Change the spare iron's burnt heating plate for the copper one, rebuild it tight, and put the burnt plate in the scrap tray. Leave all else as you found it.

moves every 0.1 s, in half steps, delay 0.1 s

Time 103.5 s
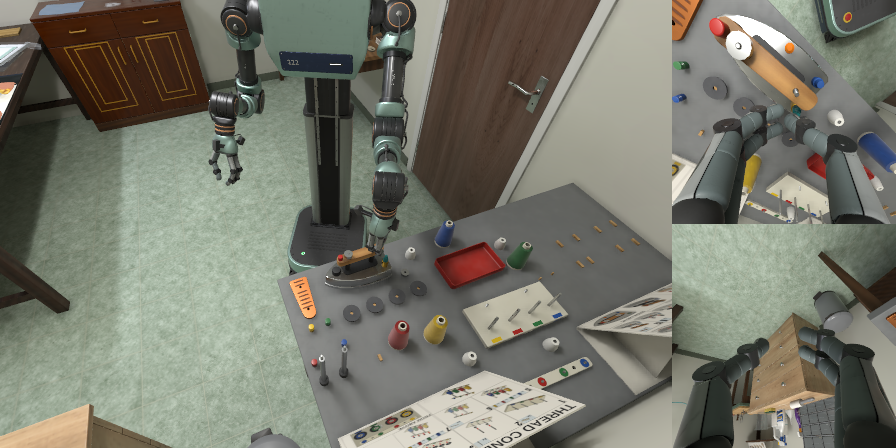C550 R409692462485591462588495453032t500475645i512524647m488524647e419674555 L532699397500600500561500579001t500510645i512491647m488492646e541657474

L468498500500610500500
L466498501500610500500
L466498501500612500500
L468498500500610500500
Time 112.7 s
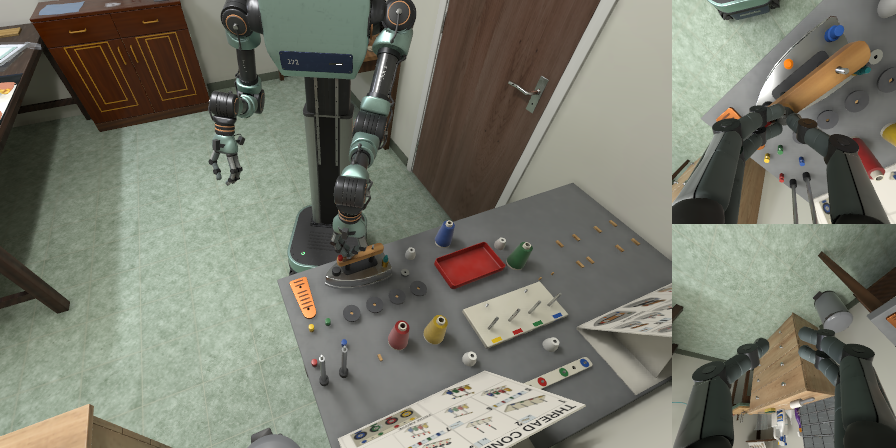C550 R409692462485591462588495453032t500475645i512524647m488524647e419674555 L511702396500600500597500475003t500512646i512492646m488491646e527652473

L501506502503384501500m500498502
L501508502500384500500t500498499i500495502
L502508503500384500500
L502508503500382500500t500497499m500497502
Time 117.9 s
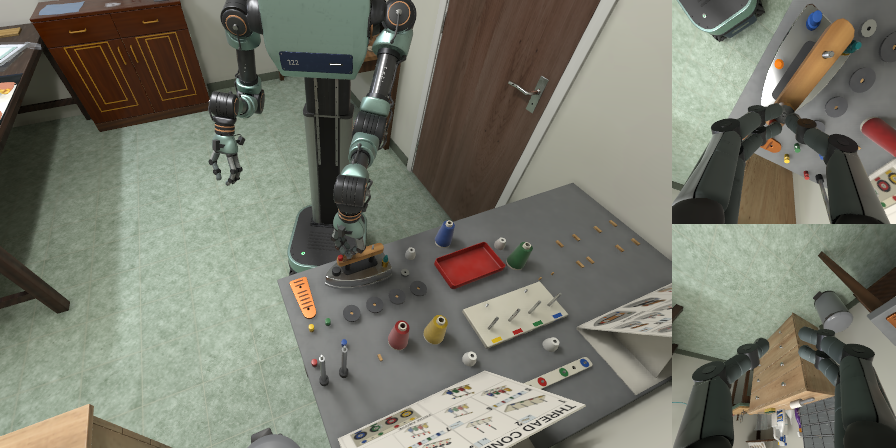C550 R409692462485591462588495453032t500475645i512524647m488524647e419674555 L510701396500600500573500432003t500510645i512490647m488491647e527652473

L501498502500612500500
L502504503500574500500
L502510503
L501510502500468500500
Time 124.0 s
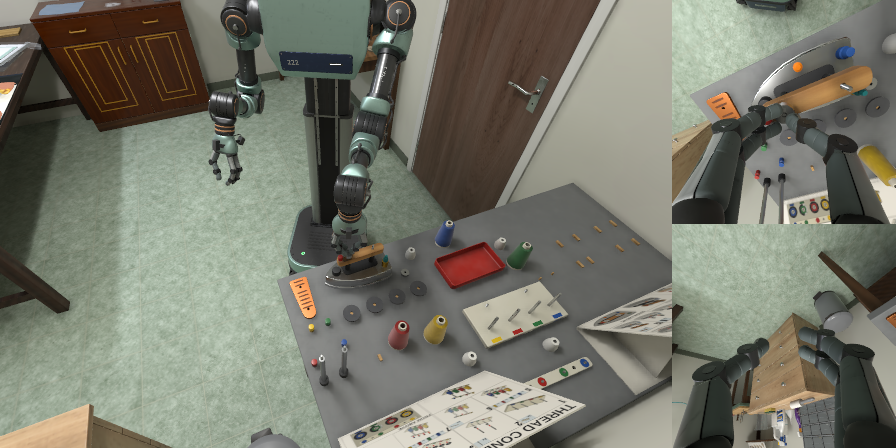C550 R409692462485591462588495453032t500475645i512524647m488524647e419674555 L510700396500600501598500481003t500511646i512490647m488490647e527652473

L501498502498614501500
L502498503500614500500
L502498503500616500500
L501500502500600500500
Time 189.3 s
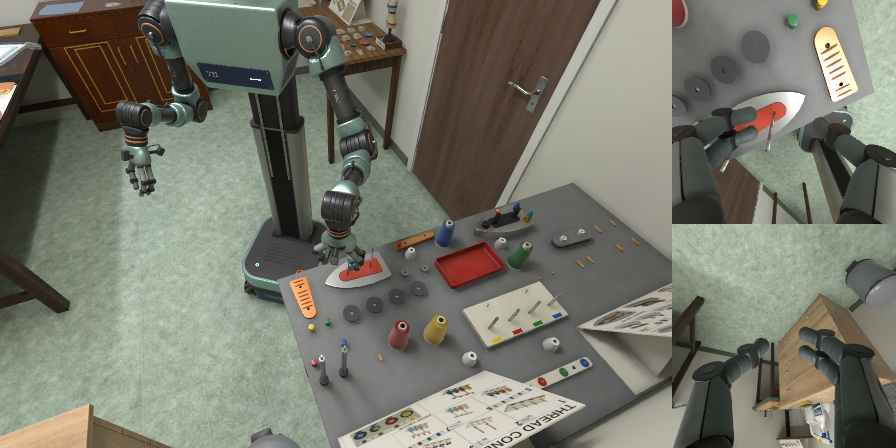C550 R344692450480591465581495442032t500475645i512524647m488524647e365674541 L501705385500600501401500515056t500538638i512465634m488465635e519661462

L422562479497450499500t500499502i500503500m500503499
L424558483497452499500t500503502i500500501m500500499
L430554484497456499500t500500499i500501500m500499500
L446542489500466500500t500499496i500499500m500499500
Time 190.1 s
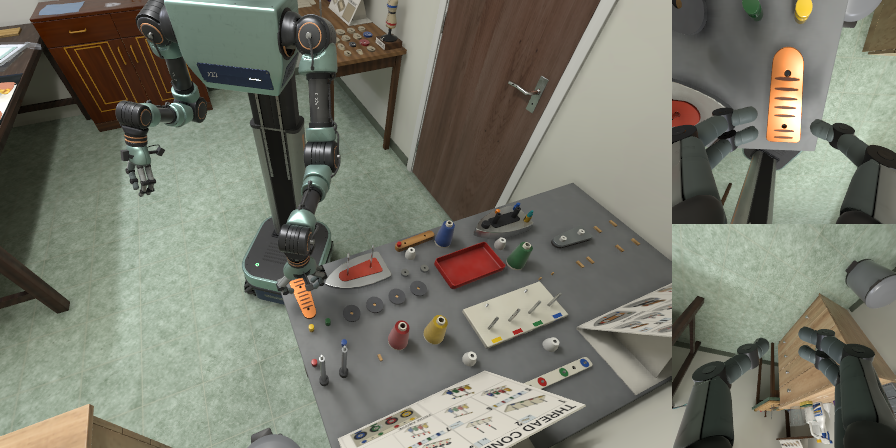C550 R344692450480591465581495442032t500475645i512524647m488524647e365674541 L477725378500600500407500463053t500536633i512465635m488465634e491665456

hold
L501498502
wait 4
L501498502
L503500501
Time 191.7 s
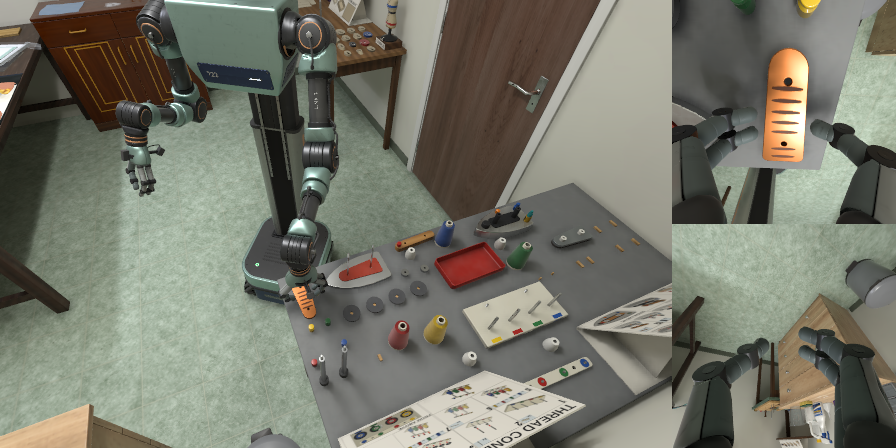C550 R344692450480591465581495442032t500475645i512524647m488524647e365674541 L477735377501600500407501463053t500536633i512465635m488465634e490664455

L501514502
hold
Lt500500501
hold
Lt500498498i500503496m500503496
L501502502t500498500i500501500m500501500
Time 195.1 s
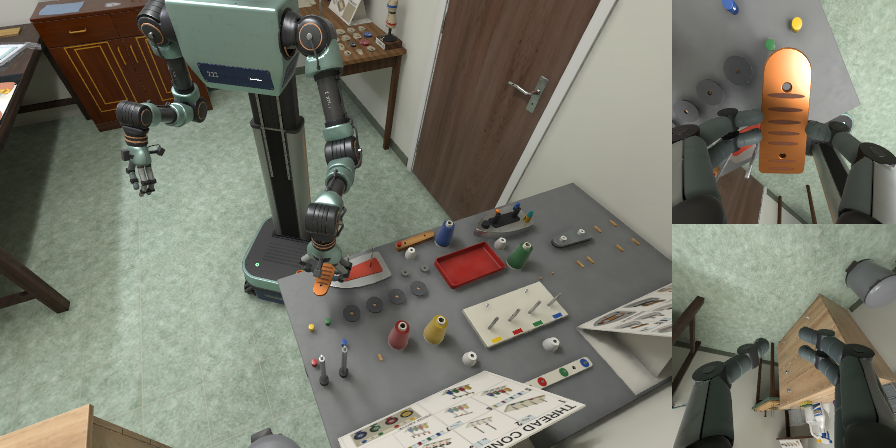C550 R344692450480591465582495442032t500475645i512524647m488524647e365674541 L496705378500600500405500531042t500530631i512472630m488470631e507662456

L564478508500568500500
L564490508500568500500
L559494508500566500500
L555496508500560500500
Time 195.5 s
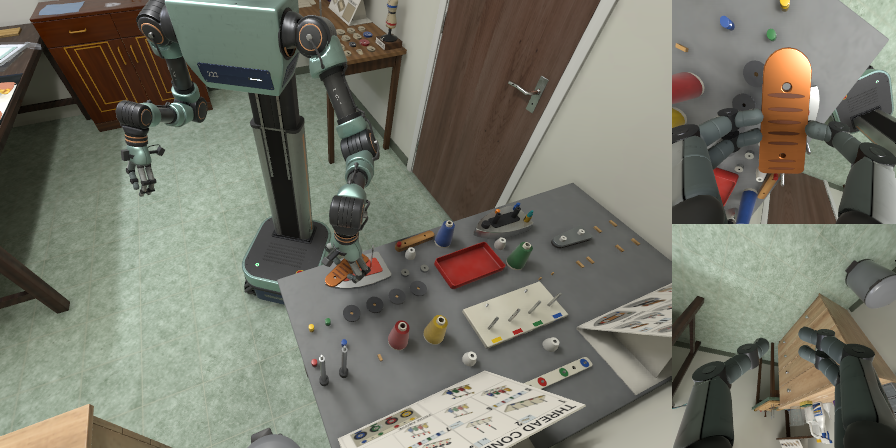C550 R344691450480591465582495442032t500475645i512524647m488524647e365674541 L512702380500600500437500578042t500530631i512472630m488470631e522657458

L542496506500548500500
L531496506500534500500t500482490i500512496
L518496504500522500500
L508494502
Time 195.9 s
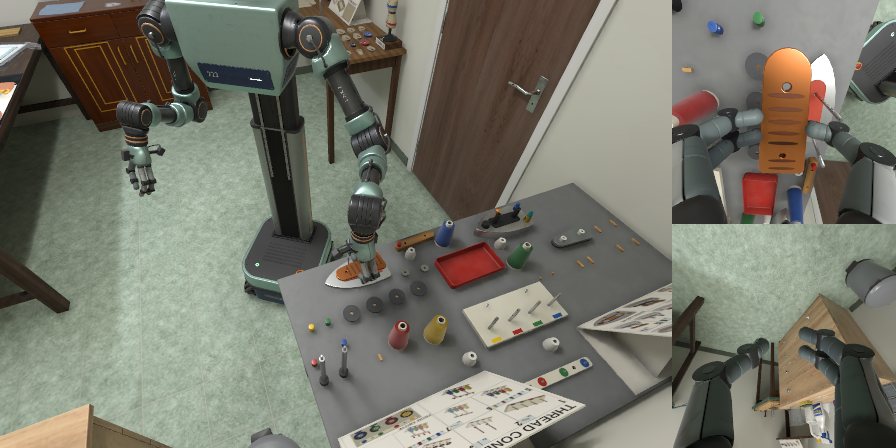C550 R344691450480591465581495442032t500475645i512524647m488524647e365674541 L519702380500600500461500592042t500530630i512472631m488470631e528654459

hold
hold
L499496503
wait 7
L496494505
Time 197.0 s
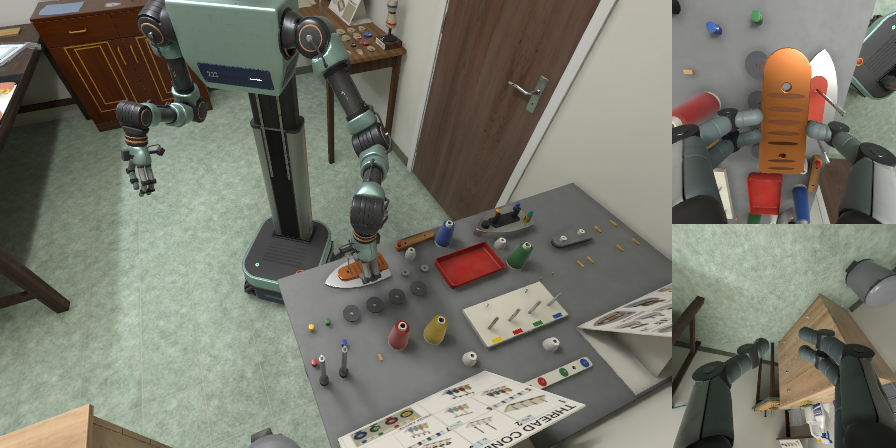C550 R344692450480591465581495442032t500475645i512524647m488524647e365674541 L519702380500600500462500592042t500530630i512472631m488470631e528654459

hold
L497496504500502500500
hold
hold
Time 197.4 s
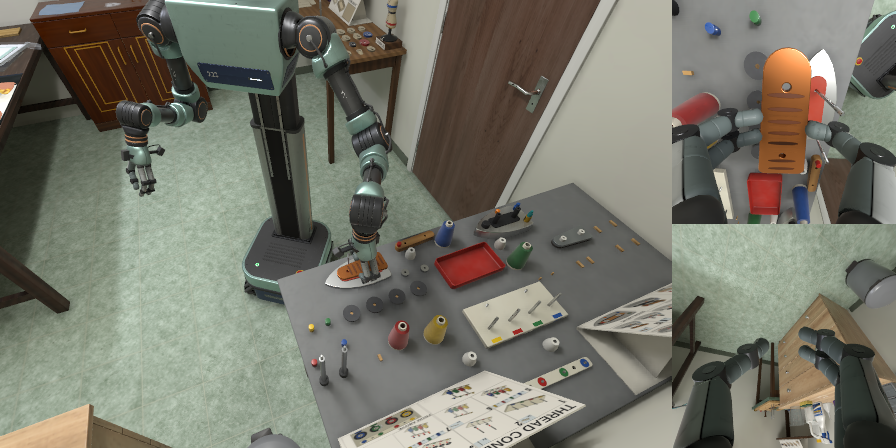C550 R344692450480591465581495442032t500475645i512524647m488524647e365674541 L519702381500600500462500593042t500530630i512472631m488470631e528654459

L499494519
L500494537499500498500
L504496557
L505496571500502500500
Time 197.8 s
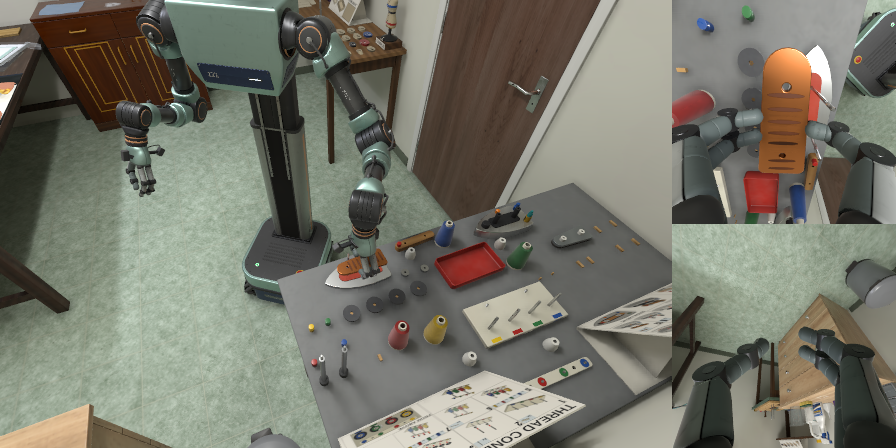C550 R344692450480591465581495442032t500475645i512524647m488524647e365674541 L519702385500600500462500593042t500530630i512472631m488470631e531654462

L505498571
L502500561502502499500
L501506538502502499500
L500510516
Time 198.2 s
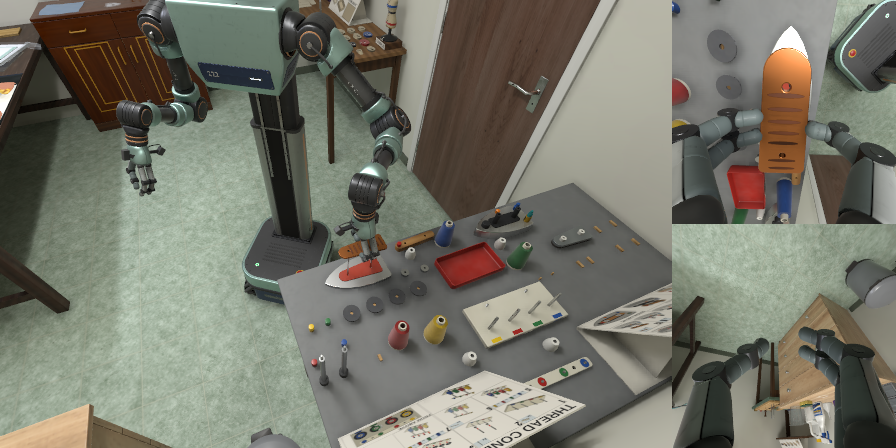C550 R344691450480591465582495442032t500475645i512524647m488524647e365674541 L520702399501600500464500593042t500530630i512472631m488470631e542650474

L498508505
hold
hold
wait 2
L499500503
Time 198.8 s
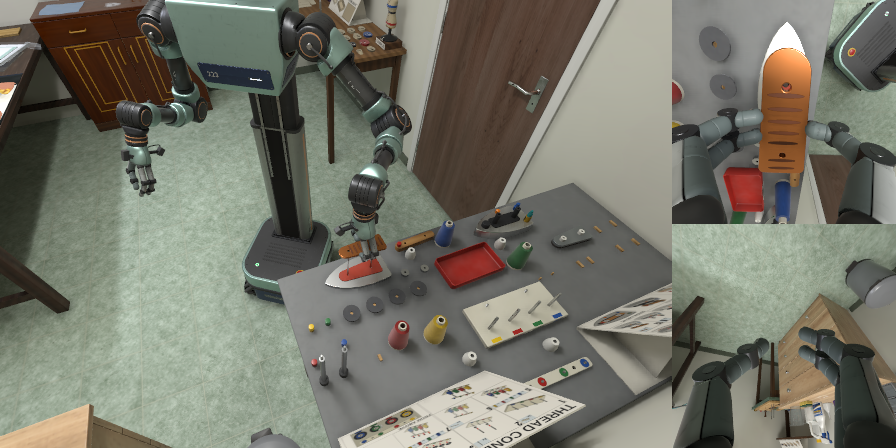C550 R344692450480591465581495442032t500475645i512524647m488524647e365674541 L520704400501600500464500593042t500530630i512472631m488470631e543650475

L499504503
L500506504
L500504504
L499502503
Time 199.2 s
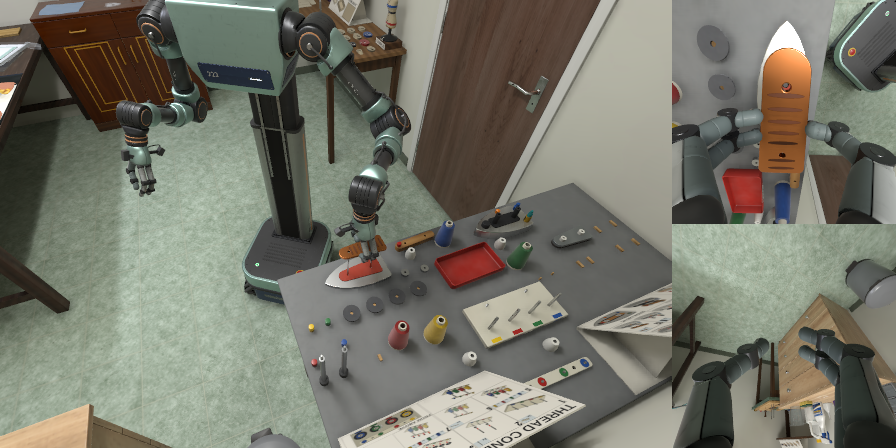C550 R344692450480591465581495442032t500475645i512524647m488524647e365674541 L520706400501600500464500593042t500530630i512472631m488470631e543650476

hold
L499496503
hold
L499496503
L499506503
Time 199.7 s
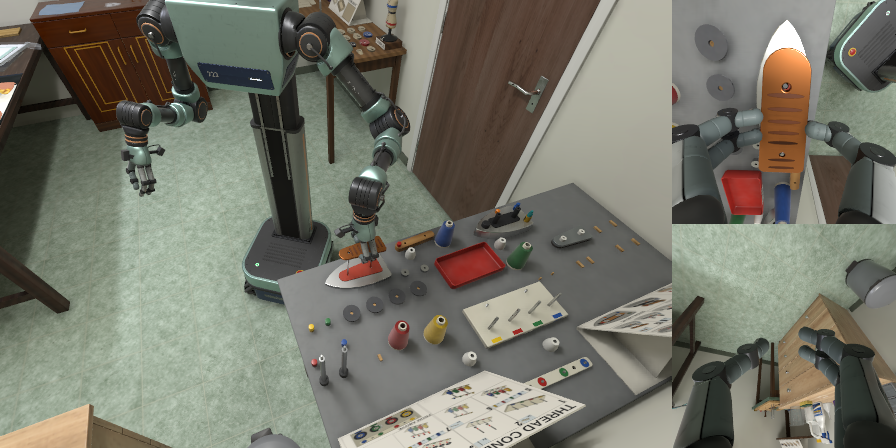C550 R344692450480591465581495442032t500475645i512524647m488524647e365674541 L520707400501600500464500593042t500530630i512472631m488470631e542651476

L500520504t500482490i500512497m500515495
L500534504
L500546504
L499558503
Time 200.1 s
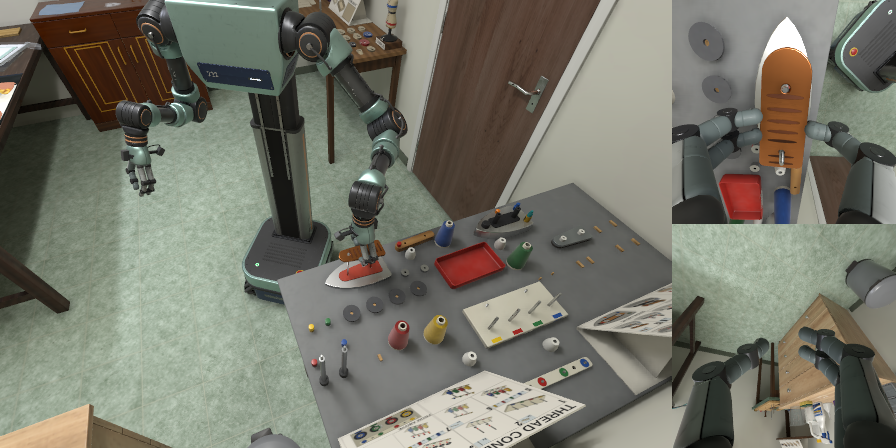C550 R344692450480591465581495442032t500475645i512524647m488524647e365674541 L520711400501600500464500593042t500529630i512471631m488470631e540653477

L498568501i500513495m500517493
L498564501
L499560503
L499544503
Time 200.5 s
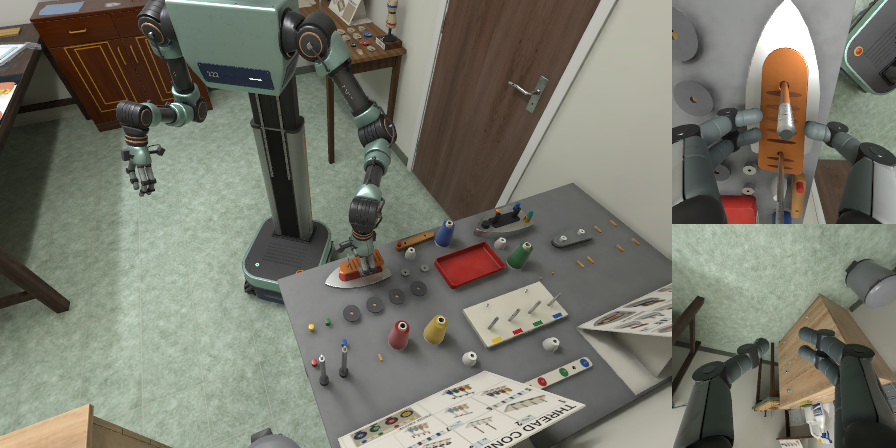C550 R344692450480591465582495442032t500475645i512524647m488524647e365674541 L520727400501600501464499593041t500529629i512471632m488470632e531660478

L499530503
L499518503
L499510503
L499512503
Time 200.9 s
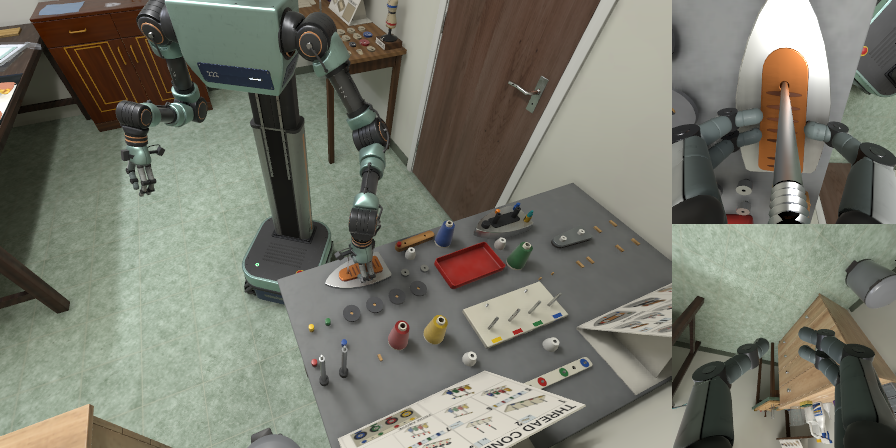C550 R344691450480591465582495442032t500475645i512524647m488524647e365674541 L520733400500600500464500593041t500529629i512471632m488470632e529662478

hold
hold
hold
Lt500491496i500507498m500509497
L502510503t500499500i500501500m500500501
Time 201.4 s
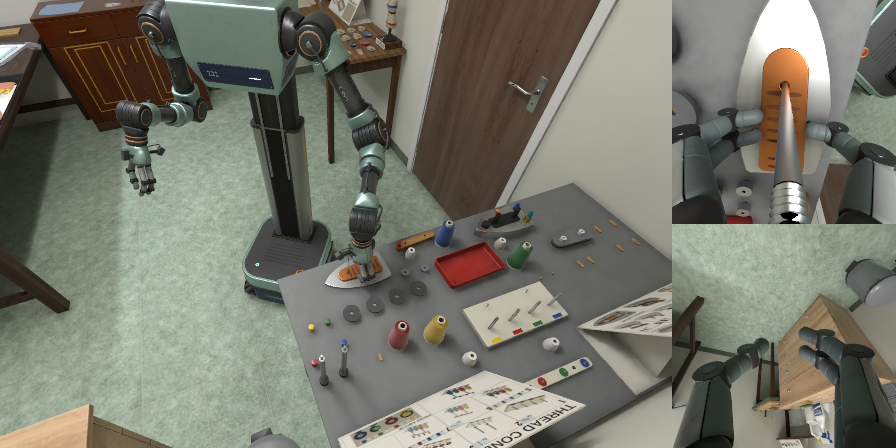C550 R344692450480591465581495442032t500475645i512524647m488524647e365674541 L520733400500600500464500593041t500529629i512472632m488470631e529662477

Lt500502500i500498500m500498500
L502506503t500503500i500497500m500497501
L500494504t500504499i500495500m500495502
L500476504t500506504i500492506m500492507
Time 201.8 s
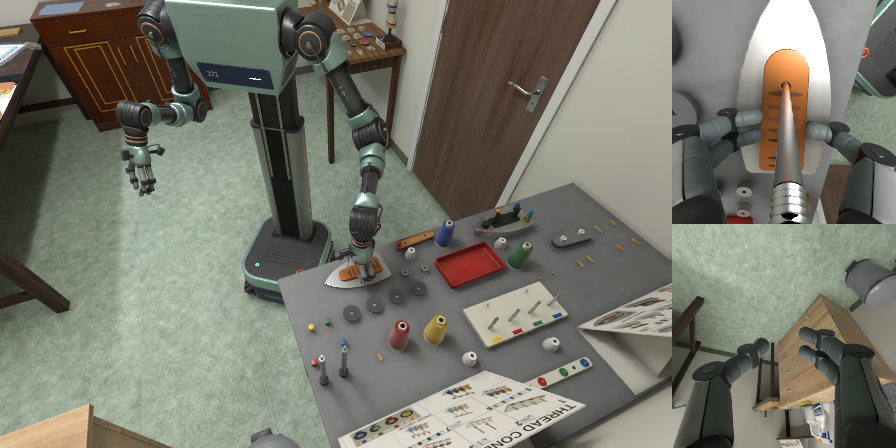C550 R344692450480591465581495442032t500475645i512524647m488524647e365674541 L520733400500600499464501593044t500530630i512471632m488469632e530662478

L499448503t500506506m500495505
L500426504i500496504
L500408504m500501500
L499402503
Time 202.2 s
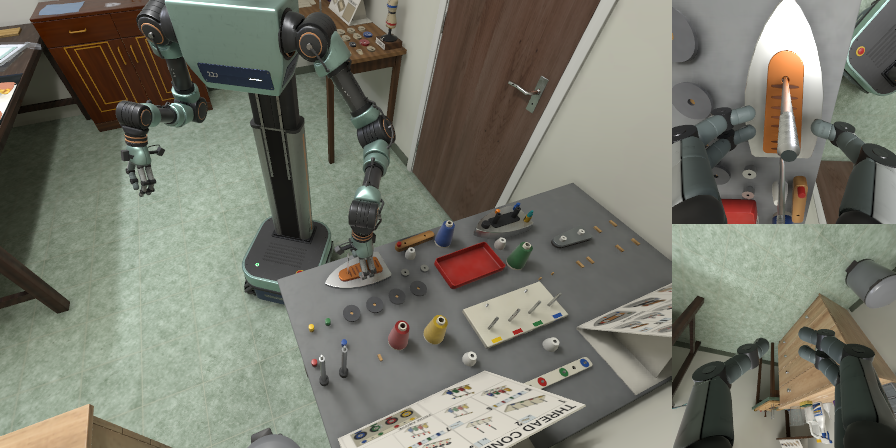C550 R344691450480591465581495442032t500475645i512524647m488524647e365674541 L520724400501600500464500593058t500537635i512463637m488462637e534659478

L499404503
L499418503
L501434502
L499456503499500503500
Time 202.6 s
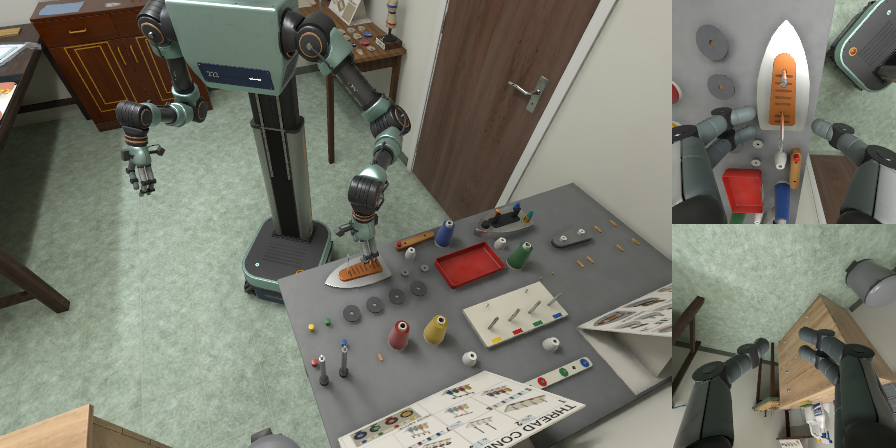C550 R344692450480591465581495442032t500475645i512524647m488524647e365674541 L520704400501600500464500593057t500538636i512463637m488463637e544649476

L498476501
hold
hold
hold
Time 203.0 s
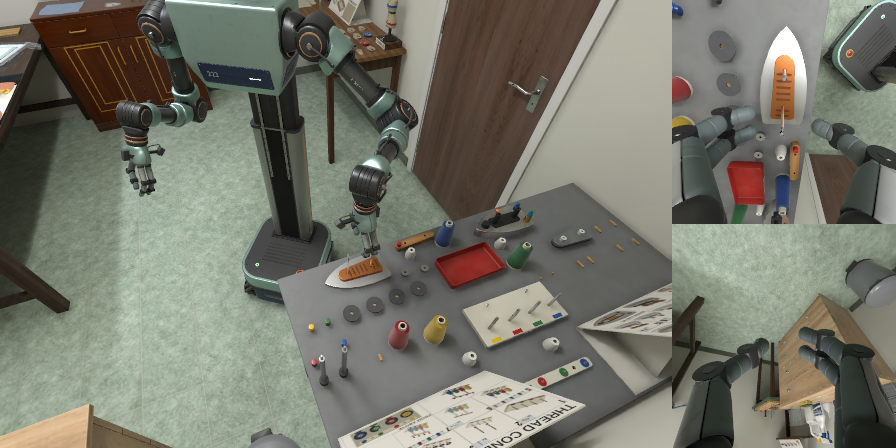C550 R344691450480591465581495442032t500475645i512524647m488524647e365674541 L520698400500600500464500593057t500538636i512463637m488463637e547645475

L499498503
hold
Lt500505504i500495503m500496503
Lt500517510i500484509m500484509
Lt500528510i500471510m500471510
Lt500530506i500473507m500473507
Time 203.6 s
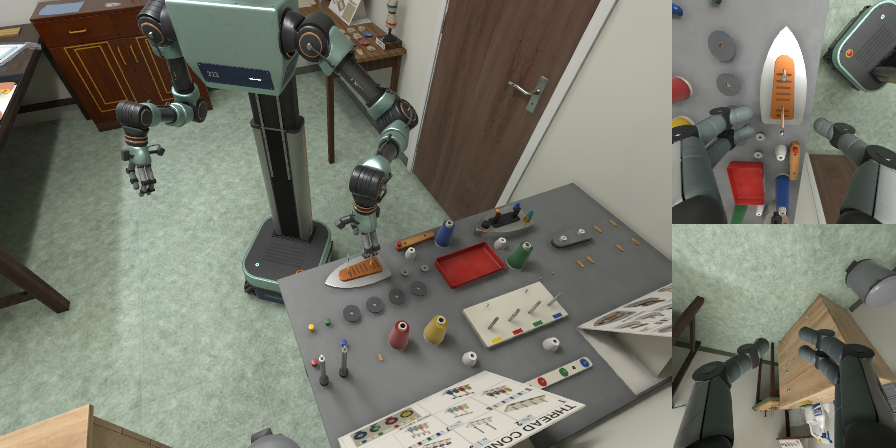C550 R344691450480591465581495442032t500475645i512524647m488524647e365674541 L520698400500600500464500593078t500548642i512453643m488453643e547645475

Lt500519502
Lt500511499i500489499m500489499
Lm500494499
hold
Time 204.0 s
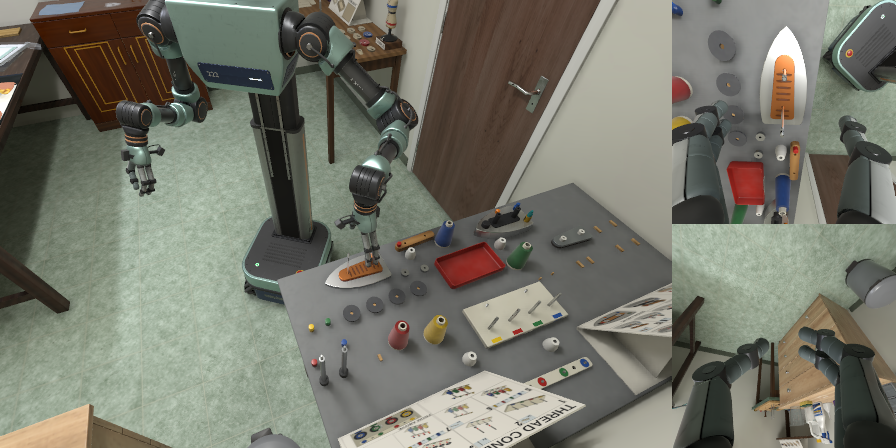C550 R344692450480591465581495442032t500475645i512524647m488524647e365674541 L520698400500600500464500593126t500573646i512430647m488430647e547645475

Li500499500
B500504501
B499512504
B498521507
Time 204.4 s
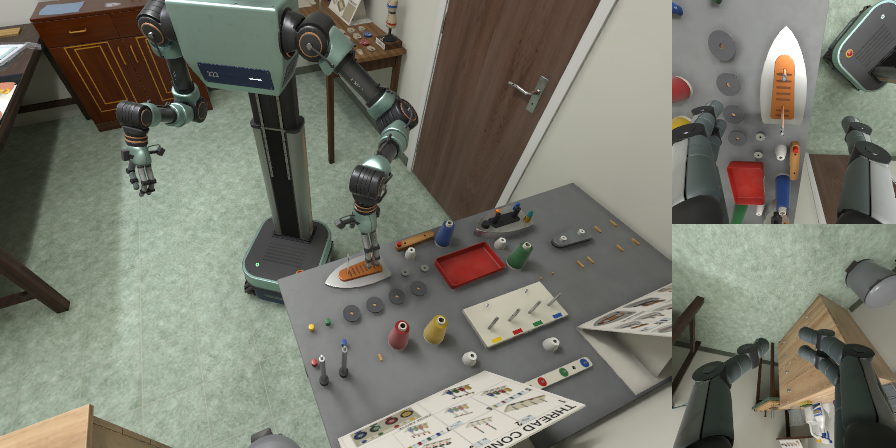C550 R344692450480591465582495442032t500475645i512524647m488524647e365674541 L521698400500600500464500593126t500575645i512426646m488426646e548645475

B497530510
B496538513
B495546515
B495553517
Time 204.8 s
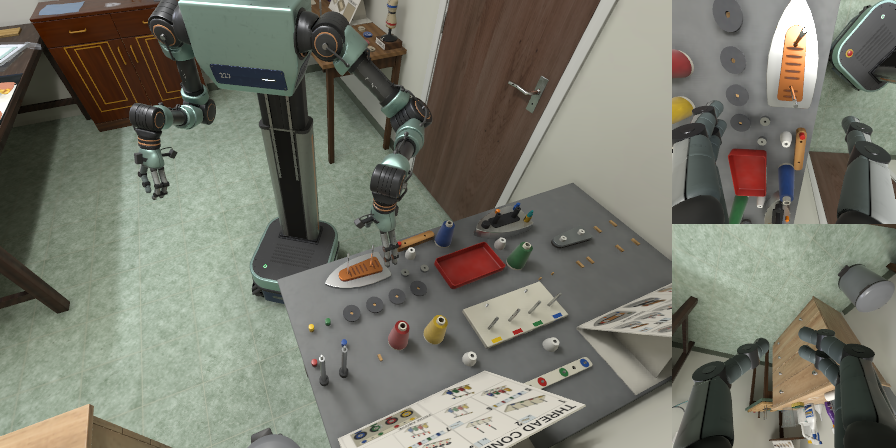C550 R358692446482591464583495445032t500475645i512524647m488524647e377674537 L536698401500600500461500592126t500575645i512426646m488426646e561645476

B494558519
B493563521
B493567523
B493568523
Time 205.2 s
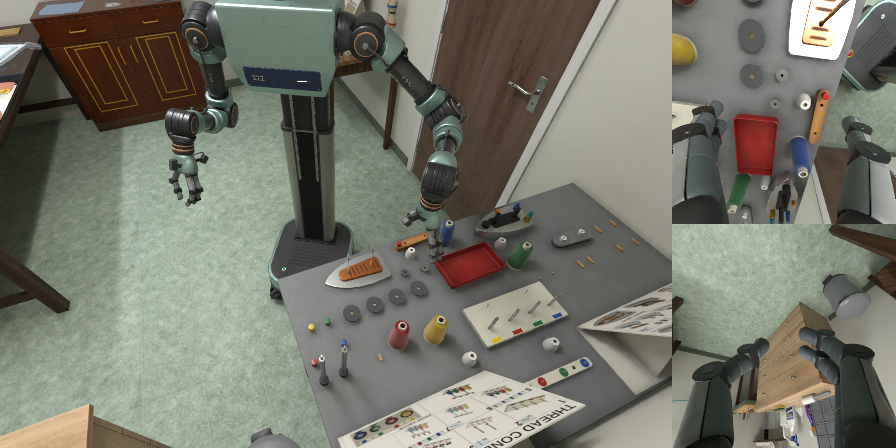C550 R388692438484591463586495449032t500475645i512524647m488524647e401674531 L568698403500600500456500590126t500575645i512426646m488426646e589645481

B492570524
B492569523
B493568523
B493566522
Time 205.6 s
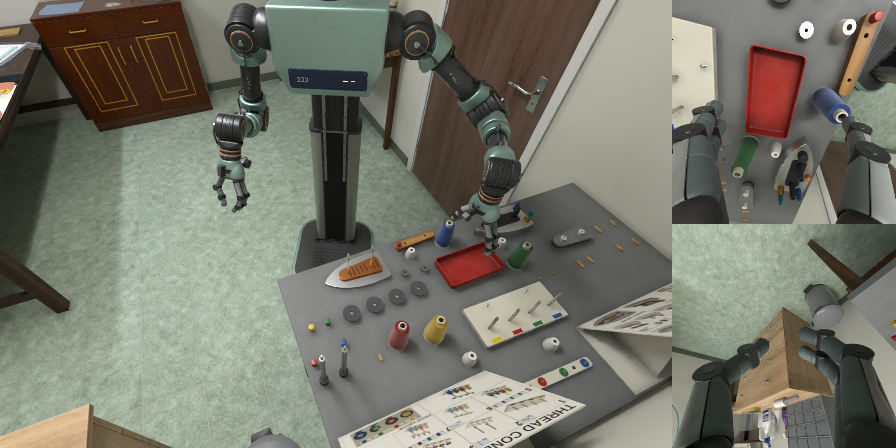C550 R425691432486591462590496456032t500475645i512524647m488524647e431674525 L607698409500600500450500587126t500575645i512426646m488426646e621645488

B494561520
B494556519
B495550517
B496543515
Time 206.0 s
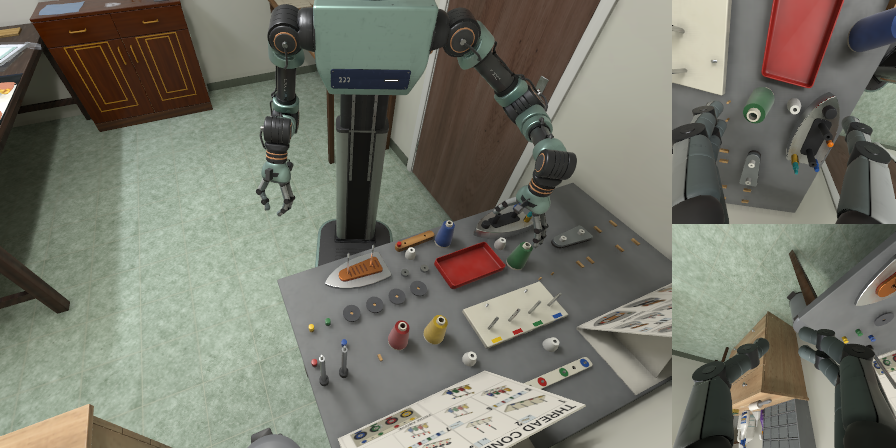C550 R462691427488591461592496462032t500475645i512524647m488524647e463674521 L645699418500600500444500583126t500575645i512426646m488426646e656645498

B496537512
B497528509
B498519506
B499510504
